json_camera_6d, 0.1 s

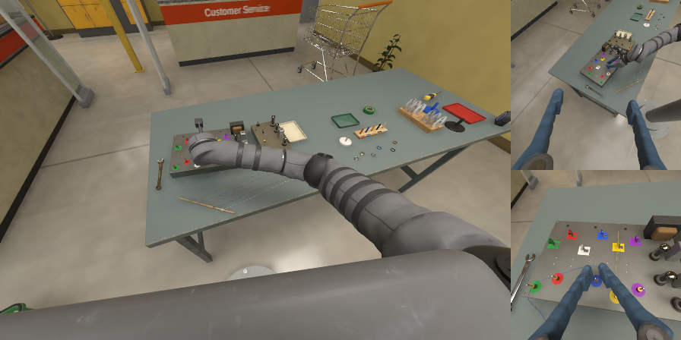R -210 -84 726, -27 -10 96, 90 -38 21, 12. L -500 -98 243, 36 -3 93, 66 71 -23, 124. Camera 618, 0 -60 -80
{"right": {"position": [-0.210, -0.084, 0.726], "rotation": [-0.343, -0.919, -0.195, 0.901, -0.381, 0.208], "gripper": 0.012}, "left": {"position": [-0.500, -0.098, 0.243], "rotation": [0.655, -0.704, -0.275, 0.665, 0.710, -0.233], "gripper": 0.124}}

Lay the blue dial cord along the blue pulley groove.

{"right": {"position": [-0.209, -0.080, 0.734], "rotation": [-0.309, -0.933, -0.186, 0.899, -0.350, 0.262], "gripper": 0.012}, "left": {"position": [-0.500, -0.098, 0.243], "rotation": [0.656, -0.704, -0.274, 0.665, 0.710, -0.233], "gripper": 0.124}}
